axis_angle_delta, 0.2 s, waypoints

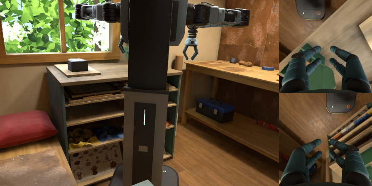R 400 -229 1001, -1 0 -100, 0 100 0, 19, tips 19 -18 131, 19 18 131, -19 18 131, -19 -18 131. L 403 224 1021, 0 0 -100, 0 100 0, 22, tips 19 19 131, 19 -19 131, -19 -19 131, -19 19 131. Base. Camera -1098 -108 1180, 95 14 -29, 16 -99 4

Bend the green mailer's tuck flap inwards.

right position: 0.0 0.0 0.0; rotation: 0.47 -0.88 0.06 0.5; gripper: 2.0; thumb: 0.0 0.0 0.0; index: 0.0 0.1 0.0; middle: 0.0 0.0 0.0; ring: 0.0 -0.1 0.0
left position: 0.0 0.0 0.0; gripper: 2.2; thumb: 0.0 0.0 0.0; index: 0.0 0.0 -0.1; middle: 0.0 0.0 0.0; ring: 0.0 0.0 0.0
base: 3.4 -8.6 12.4
